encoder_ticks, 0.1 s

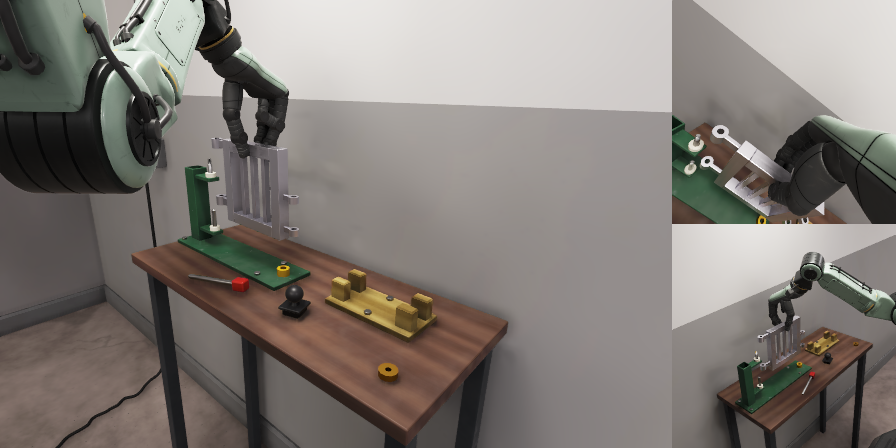R joints -40 15 110 -25 -96 35, 546 294 947, 0 0 -100, 100 -8 0, 16, tips 21 33 149, 32 68 150, 12 68 150, -14 52 67. Torso joints 680. Camera 58 -261 1043, 76 57 -31, 61 -79 2
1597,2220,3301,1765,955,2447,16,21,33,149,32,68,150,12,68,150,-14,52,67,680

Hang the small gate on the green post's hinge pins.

1570,2242,3261,1753,961,2478,1,25,73,133,27,50,142,6,48,139,-14,52,67,680
